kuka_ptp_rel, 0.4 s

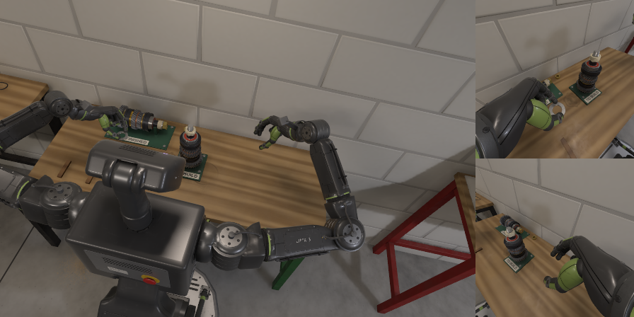R joints 85 72 -60 105 111 -69 24, 449 -241 1062, -16 48 -86, 93 36 2, 46, tips 15 17 124, 24 77 125, 6 77 126, -10 41 66, -21 39 60. L joints 77 86 -66 122 107 -54 29, 394 240 986, -15 -50 -85, -96 26 1, 12, tips 15 -28 124, 15 -66 125, 7 -45 64, -10 -43 56, -22 -41 51. Torso joints 342. Base. Camera -280 -214 1895, 60 3 -80, 20 -97 12

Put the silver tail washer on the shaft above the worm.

R: GRIP(45.8)
L: PTP_REL {A1 10.12, A2 -16.50, A3 -1.57, A4 -3.11, A5 -6.60, A6 -6.57, A7 14.37}
L: GRIP(0.0)
